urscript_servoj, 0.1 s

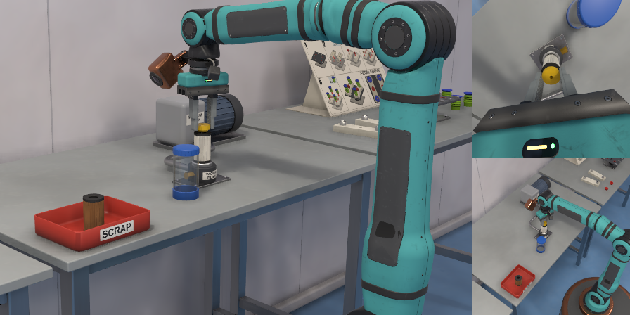R joints -7 -6 104 0 82 13, 590 65 139, -1 0 -100, 11 99 0, 32. Camera -866 1120 530, 76 -60 -25, -62 -79 2
servoj([-0.1211, -0.1034, 1.8145, 0.0034, 1.4344, 0.2287])
rq_move(181)

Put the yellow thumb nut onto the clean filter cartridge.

servoj([-0.1235, -0.1032, 1.8182, -0.0022, 1.4262, 0.8514])
rq_move(199)
